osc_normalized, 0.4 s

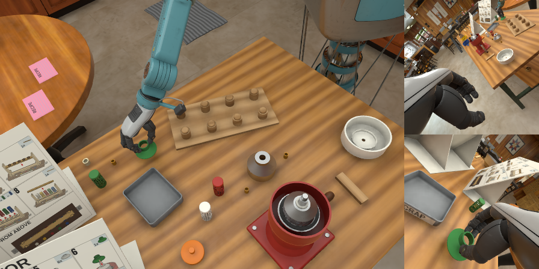R 349 -774 63, 0 -1 -100, 37 -93 1, 23, tips 15 28 124, 24 66 125, 7 66 125. L 474 262 337, 0 0 -100, -50 87 0, 28, tips 15 -26 124, 24 -68 125, 6 -68 125. Base. Camera 863 -625 788, -57 2 -82, 17 98 -10

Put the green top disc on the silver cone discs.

[0.300, 0.317, 0.364, -0.001, 0.005, 0.099, 0.82, 0.000, 0.000, 0.000, 0.000, 0.000, 0.000, 0.000, 0.000, 0.000, 0.000, 0.000, 0.000, 0.000, 0.000, 0.000, 0.43, 0.000, 0.000, 0.000, 0.000, 0.000, 0.000, 0.000, 0.000, 0.000, 0.000, 0.000, 0.000]
